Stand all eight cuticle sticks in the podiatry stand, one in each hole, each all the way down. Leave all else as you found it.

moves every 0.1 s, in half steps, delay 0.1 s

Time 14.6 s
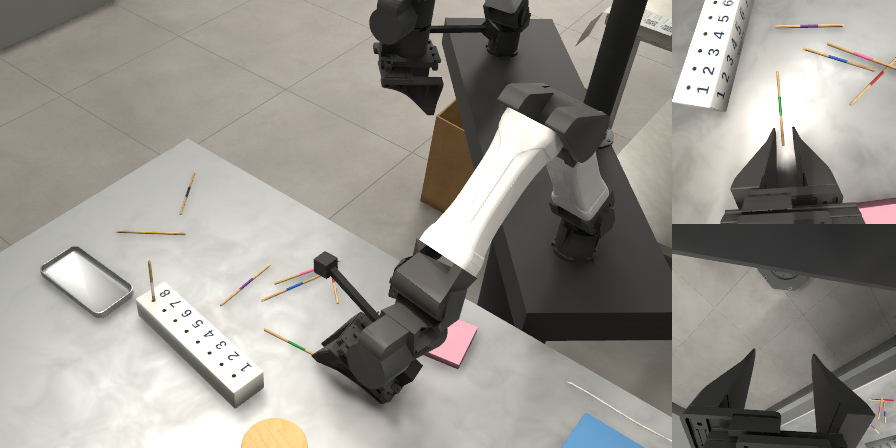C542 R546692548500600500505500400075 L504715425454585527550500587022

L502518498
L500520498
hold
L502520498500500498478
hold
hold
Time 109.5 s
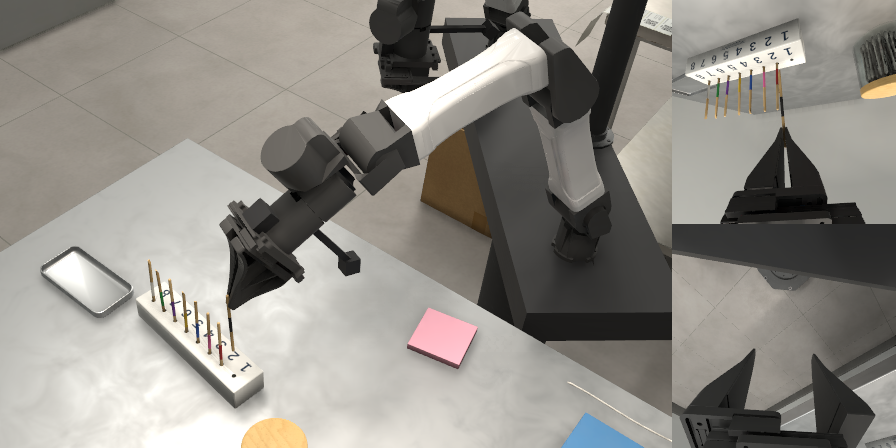C542 R546692548500600500505500400075 L476680412426554459549502413003

L507522484496500501500
L504512491
L503508493
hold
hold
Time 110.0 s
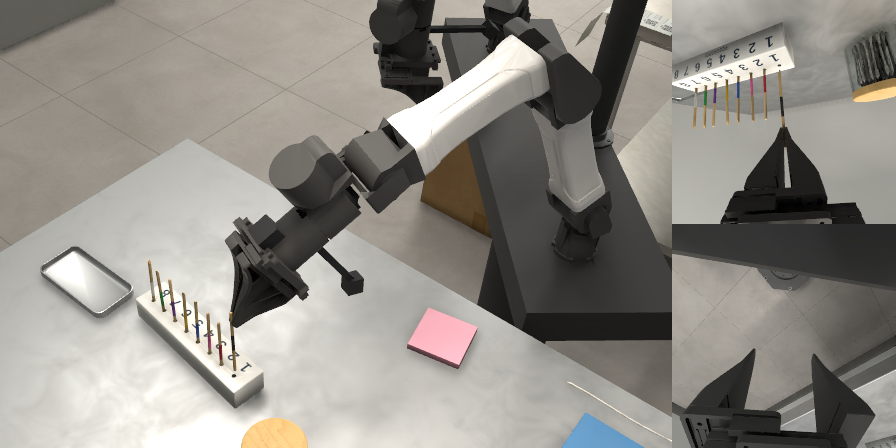C542 R546692548500600500505500400075 L477683410426553458549500413003

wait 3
L502508498
L502510500
L500512498
L501516496
L502518498
L502518500
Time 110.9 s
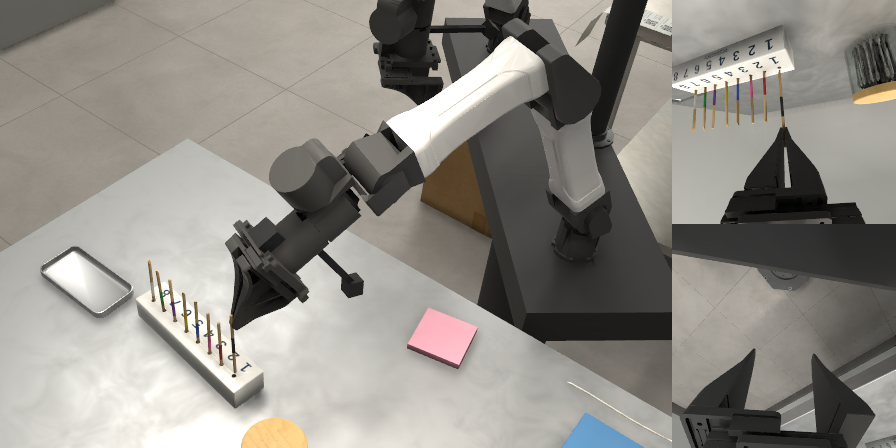C542 R546692548500600500505500400075 L477684410426553458549500413003

L500516498
L499514496
hold
L502512500
hold
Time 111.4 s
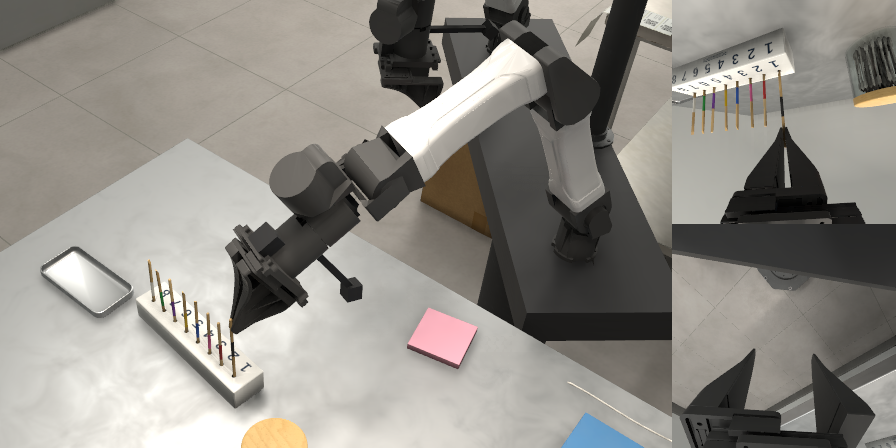C542 R546692548500600500505500400075 L476685410426552458549500413003

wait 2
L502514500
L504518501
L504522501
L504530499
L503536497
L500536500
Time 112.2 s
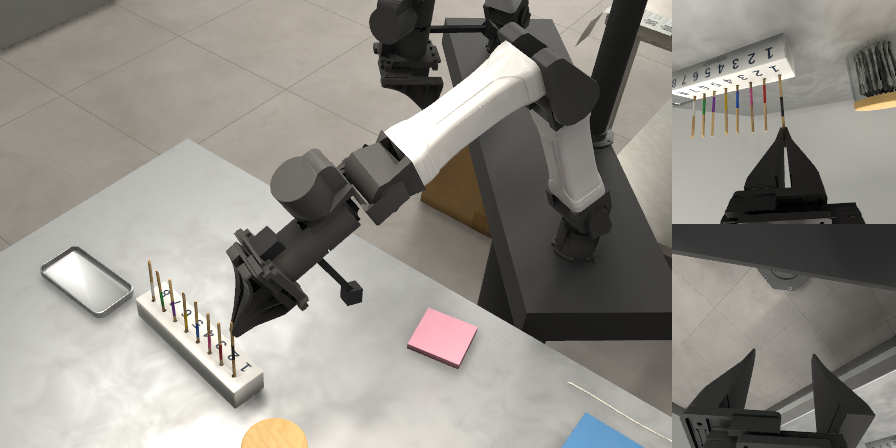C542 R546692548500600500505500400075 L477688410426552458549500413003

L500534500
L502528498
L502524500
L502518500
L502516500
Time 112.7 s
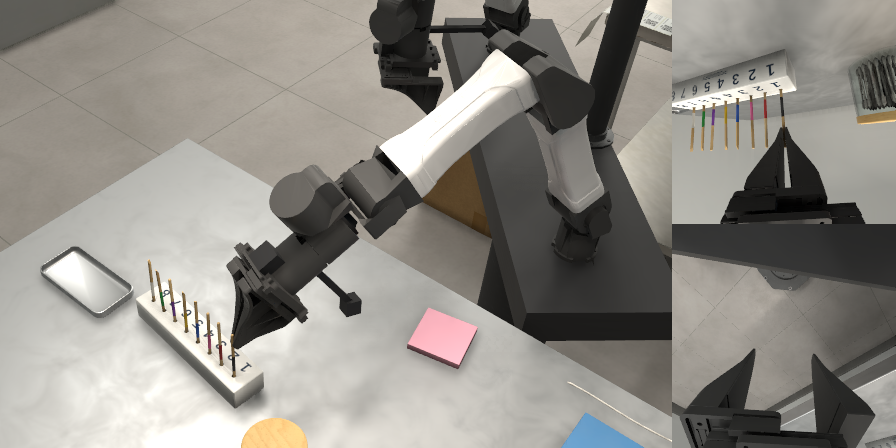C542 R546692548500600500505500400075 L476692410426552458549500413003

L504516499
hold
hold
L504518501502500498513
hold
L504516499
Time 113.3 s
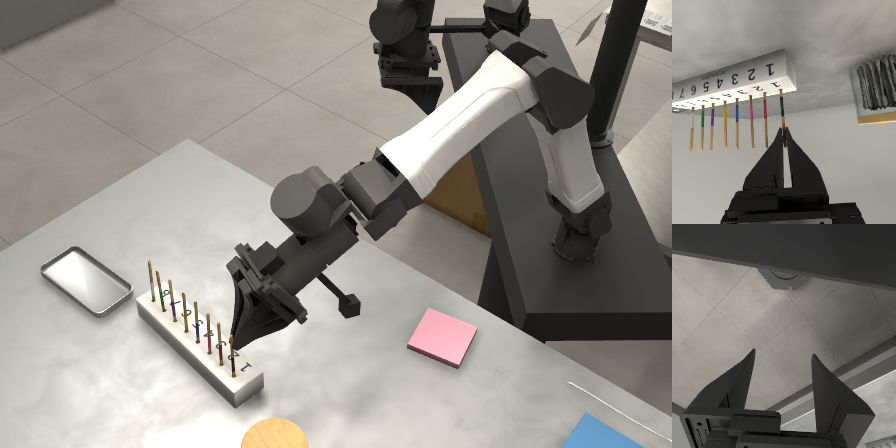C542 R546692548500600500505500400075 L476693410425552458549500413016

hold
L502504502
L507494505
L517486511
L530474516500500500500
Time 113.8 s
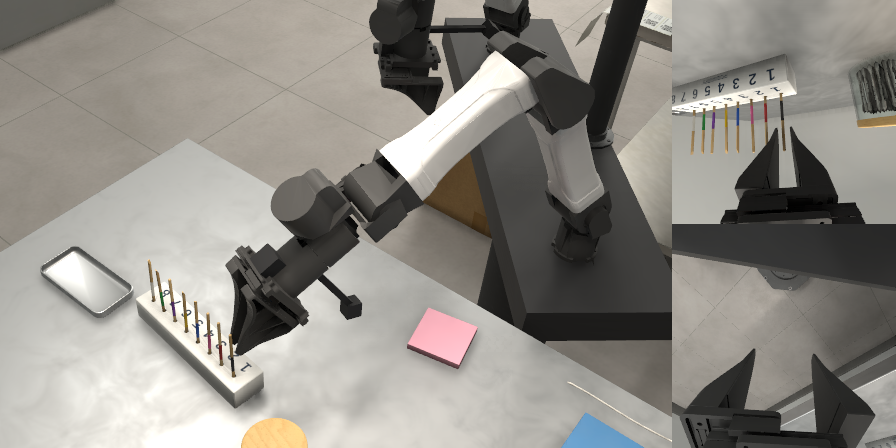C542 R546692548500600500505500400075 L477693411426553458549500413016

L546462524498500502529
L558452532
L573450541
L583450549
L578460548500500500500
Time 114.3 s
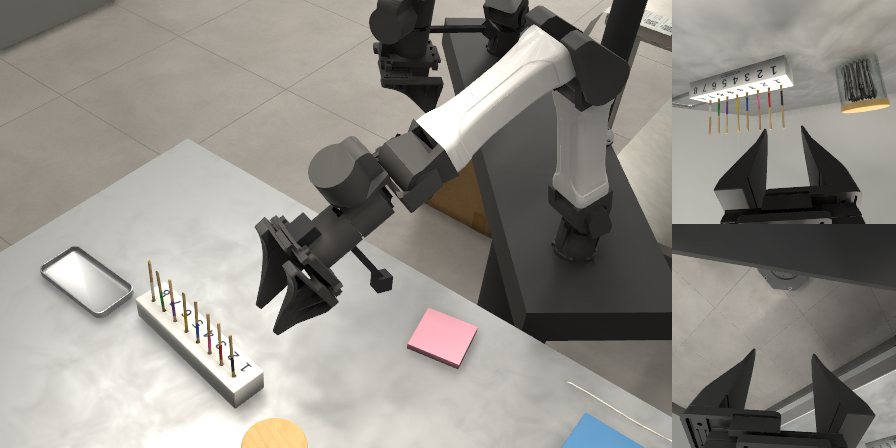C542 R546692548500600500505500400075 L490683418425551458549500413045

L562476537
L538490524
hold
hold
hold
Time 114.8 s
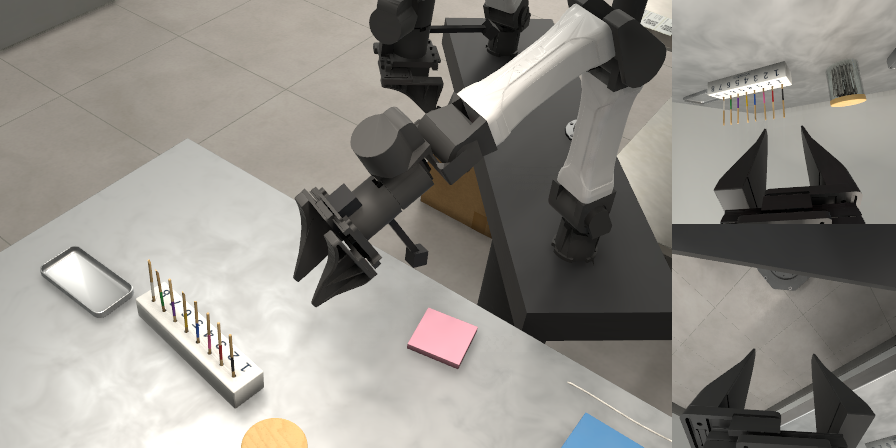C542 R546692548500600500505500400075 L497680422425551458549500413045

hold
hold
hold
hold
hold
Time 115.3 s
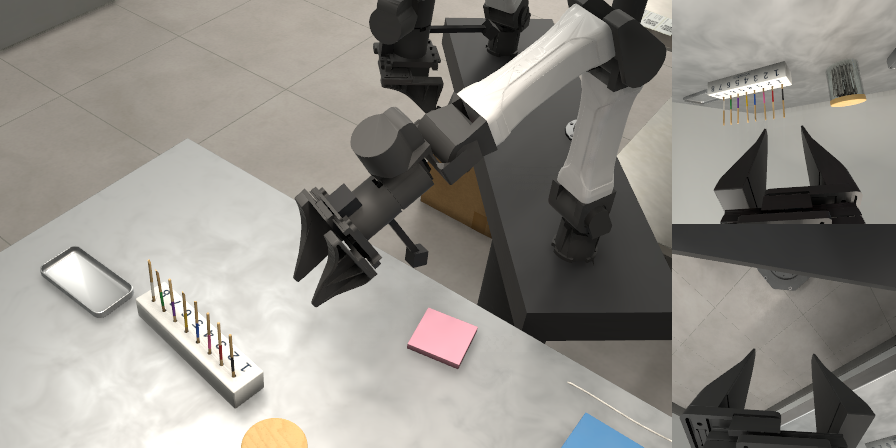C542 R546692548500600500505500400075 L497680422425551458549500413045

hold
hold
hold
hold
hold
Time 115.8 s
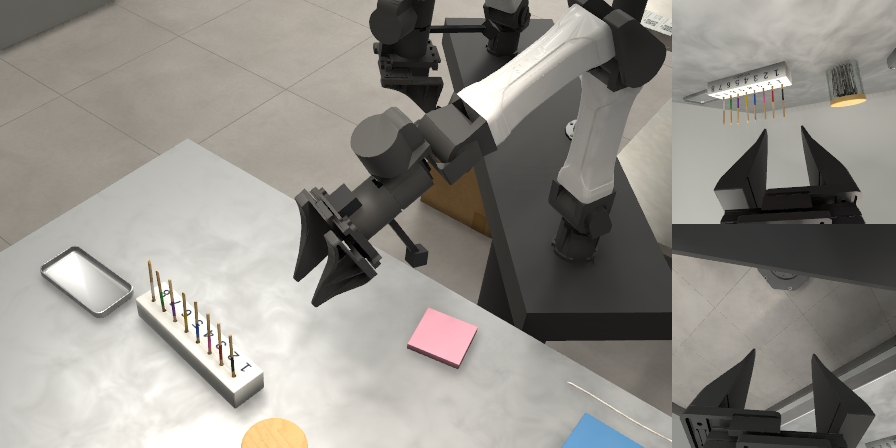C542 R546692548500600500505500400075 L497680422425551458549500413045

done
